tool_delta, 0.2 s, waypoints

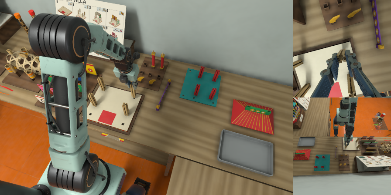R -95 813 582, 6 98 19, 95 0 -32, 19. Base. Camera 1745, -2 85 53, 100 3 0

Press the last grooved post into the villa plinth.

R495500522500499500481 B500500500
